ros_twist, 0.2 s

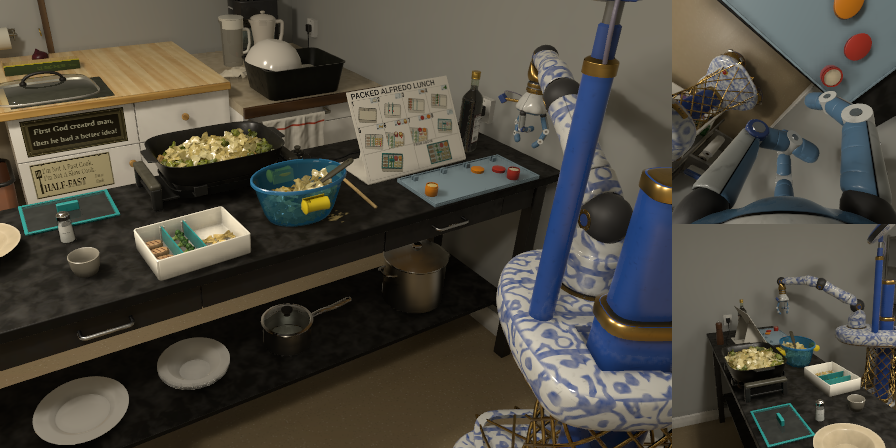R 642 -3 1002, -10 12 -99, 58 -80 -15, 50, tips 0 28 103, 30 18 147, -31 18 147. Base. Camera -1078 645 1690, 87 -4 -50, -3 -100 2

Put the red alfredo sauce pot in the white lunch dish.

twist: {linear: {x: 0.053, y: -0.004, z: -0.064}, angular: {x: 0.20, y: 0.14, z: -1.20}}
gripper: {position: 0.050}
thumb: {thumb_x: 0.000, thumb_y: 0.000, thumb_z: 0.000}
index: {index_x: 0.000, index_y: 0.000, index_z: 0.000}
middle: {middle_x: 0.000, middle_y: 0.000, middle_z: 0.000}
cmd_vel: {linear: {x: 0.000, y: 0.000}, angular: {z: 0.00}}
